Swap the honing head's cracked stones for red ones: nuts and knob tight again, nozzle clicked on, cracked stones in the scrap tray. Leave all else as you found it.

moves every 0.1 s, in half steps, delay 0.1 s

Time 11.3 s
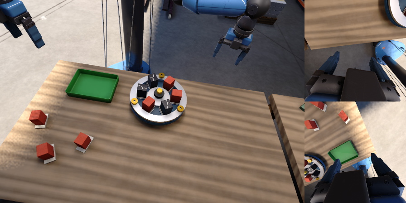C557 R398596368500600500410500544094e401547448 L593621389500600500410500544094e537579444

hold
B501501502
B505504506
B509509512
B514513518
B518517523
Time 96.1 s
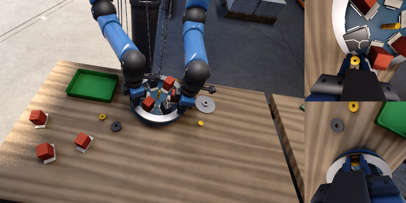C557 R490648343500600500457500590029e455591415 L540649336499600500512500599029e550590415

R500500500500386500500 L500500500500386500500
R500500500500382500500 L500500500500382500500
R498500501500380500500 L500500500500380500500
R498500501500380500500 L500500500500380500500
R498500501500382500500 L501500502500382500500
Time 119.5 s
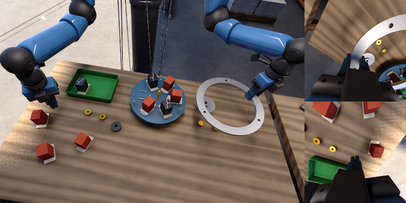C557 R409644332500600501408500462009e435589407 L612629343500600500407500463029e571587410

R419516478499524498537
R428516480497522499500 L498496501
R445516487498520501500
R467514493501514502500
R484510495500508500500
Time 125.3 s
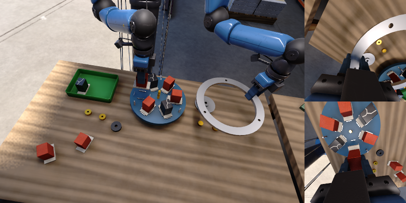C557 R497626357501600498485498401035e454592422 L612629343500600501407500463029e571587410

R500538500504500503500
R500536500
R498528501
R498520501
R499512503
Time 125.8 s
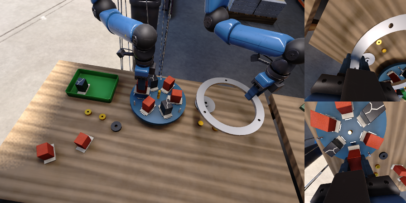C557 R498635357500600500486500401035e454592422 L612629343500600501407500463029e571587410

hold
hold
R500498500
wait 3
R496514502492500507500
R496528500485500510500
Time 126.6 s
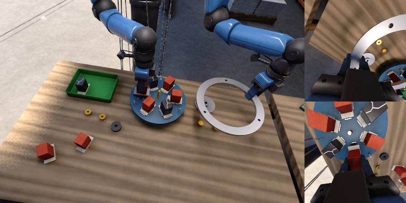C557 R498637356499600499486499401035e454592422 L612629343500600501407500463029e571587410

R496528502490500508500
R499520503
R503510505
R507502508
R508500507
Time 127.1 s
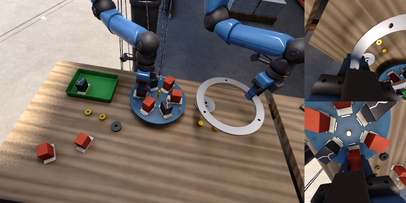C557 R498643357494600494486493401035e453593425 L612629343500600500407500463029e571587410

R508502507
R502502504503500496500
R500500500506500494500
R496502497510500492500
R493502495509500491500
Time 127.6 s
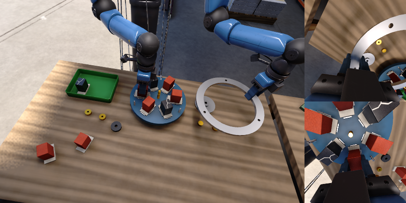C557 R498644357497600497486496401035e454593424 L612629343500600501407500463029e571587410

hold
hold
hold
R498500501500500500517
hold
hold
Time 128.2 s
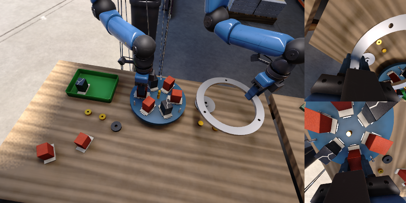C557 R498644357500600500486500401035e453592423 L612629343500600500407500463029e571587410

hold
hold
hold
R500492500
R500482500
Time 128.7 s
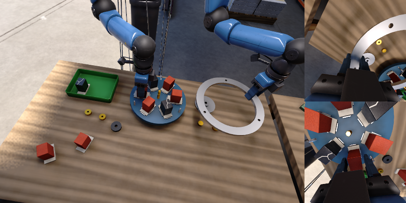C557 R498644357500600500486500401052e453593423 L612629343500600501407500463029e571587410

R499470503
R499458503
R503456505500512500500
R508466511500532500500
R518480524500558500500
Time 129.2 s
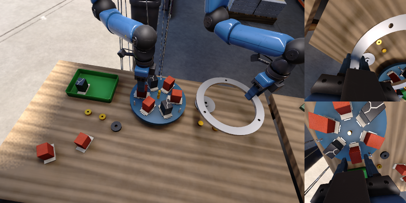C557 R498635357500600500479500402052e454592423 L612629343500600501407500463029e571587410

R528490539500582500500
R536496549500594500500
R539502554500592500500
R533508548502578499500
R523514533502556499500
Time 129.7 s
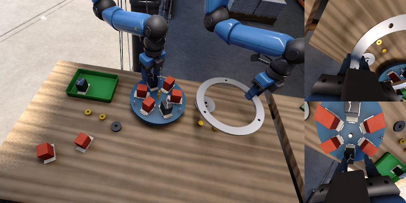C557 R507634369499600499417499445052e454593426 L612629343500600501407500463029e571587410

R512520518500532500500
R504524507499512498500
R501528502
R498530501
R498526501500500500500
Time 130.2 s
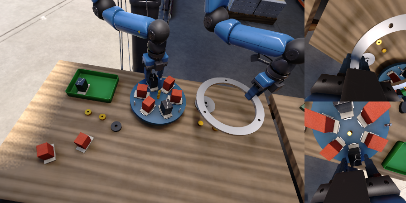C557 R510640372500600500407500463052e453593428 L612629343500600501407500463029e571587410

R499518503
R501510502500500500472
R500504500
hold
hold
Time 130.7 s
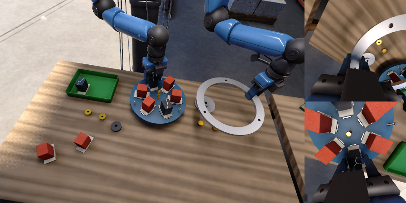C557 R510644372500600500407500463048e453593428 L612629343500600500407500463029e571587410

hold
hold
R498494501500500500490
R499484503500500500490
R498470501
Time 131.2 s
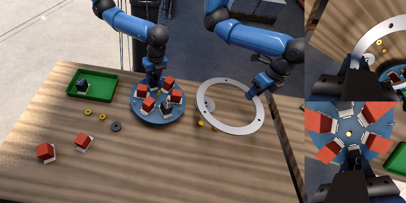C557 R510644372500600500407500463035e453593428 L612629343500600501407500463029e571587410

R500454500
R498434501499500498500
R499420503495500496500
R493426504493502492500
R483446507493506492500
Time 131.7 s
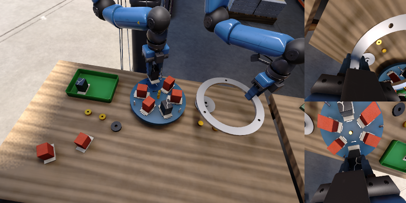C557 R509628372502600497407501463035e454593427 L612629343500600501407500463029e571587410

R464468509493512492500
R443484508495516496500
R420498512497520499500
R399508515501522502500
R383514516505522504500
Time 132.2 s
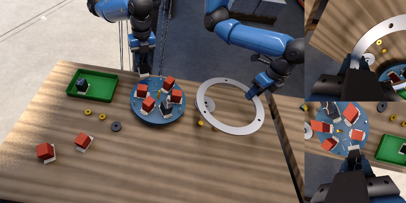C557 R494622374506600493403504476035e446594435 L612629343500600501407500463029e571587410

R379518516507522508500
R378522515508520507500
R378524515508520507500
R381526515506522506500
R385526515502522504500
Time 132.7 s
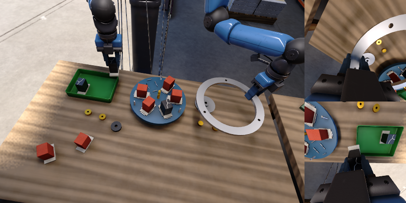C557 R461628378501600499400501497035e440592451 L612629343500600500407500463029e571587410

R396528514501520502500
R415528512501518502500
R439526509501514502500
R463524504499510503500
R483522502499506503500
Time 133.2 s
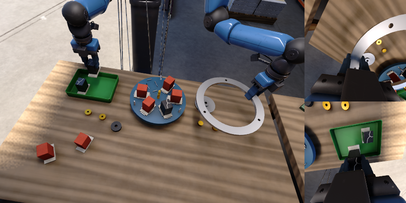C557 R439636382500600500401500513035e447591460 L612629343500600500407500463029e571587410

R494520501
R498514501
R500508500
hold
hold
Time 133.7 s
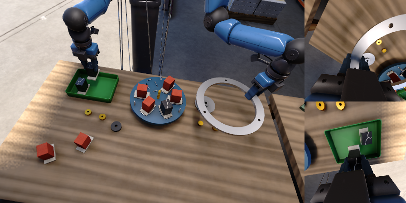C557 R438640382499600500401499515035e448590461 L612629343500600500407500463029e571587410

hold
R499506503497500499500
R499516503
R499528503497500499500
R498538501
R498546501
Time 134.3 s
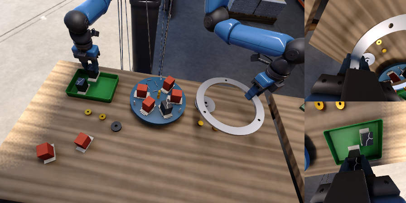C557 R438644382500600498401500515035e449590462 L612629343500600500407500463029e571587410

R500548500
R500544500
R498534501
R499520503
R501512502500500500512
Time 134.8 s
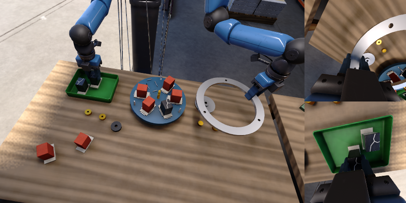C557 R438656382500600498401500515035e449590462 L612629343500600501407500463029e571587410

hold
R498500501
hold
hold
hold
hold
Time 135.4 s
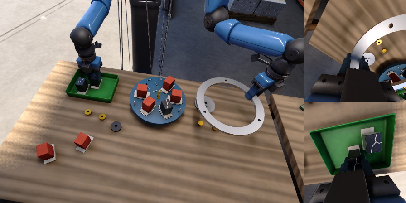C557 R438658382500600498401500515035e449590461 L612629343500600501407500463029e571587410

hold
R500498500
R501488502
R501478502
R499466503
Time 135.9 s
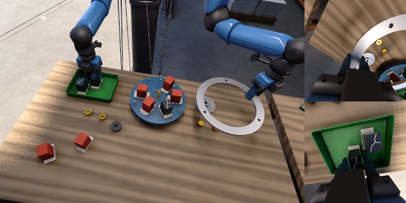C557 R438656382500600498401500515047e449590462 L612629343500600501407500463029e571587410

R497456499500498500513
R494454489500496500500
R491458475500492500500
R486460453500486500500
R479462432500482500500
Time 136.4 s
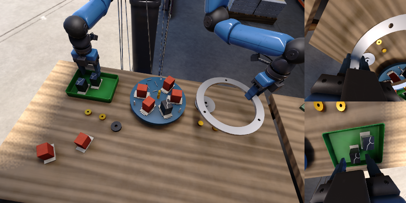C557 R436645378500600498401500510060e449591459 L612629343500600500407500463029e571587410

R470462404502480499500
R461462384502480499500
R459464376500480500500
R459464376501480502500
R459464376501480502500
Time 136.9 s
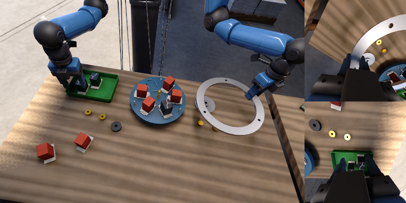C557 R427635349501600499400501491060e444594430 L612629343500600500407500463029e571587410

R460464378500480500500
R460464378500480500500
R460466378500480500500
R460468378498482501500
R461468380498482501500
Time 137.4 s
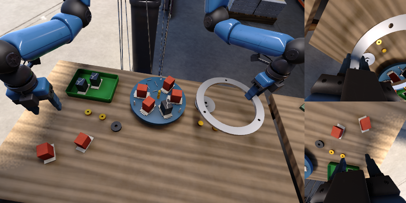C557 R416626315501600501404501472060e435583394 L612629343500600500407500463029e571587410

R466470397498482501500
R475474420498484501500
R483478448498488501500
R490482469498492501500
R495490487
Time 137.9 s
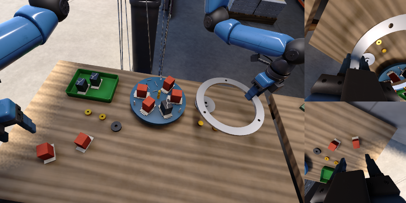C557 R409619292500600501409500459060e428563370 L612629343500600501407500463029e571587410

hold
hold
hold
R498504501 L498498501
R498514501e500512500 L498508501e500512500
R499526503e500528500 L498524501e499528498
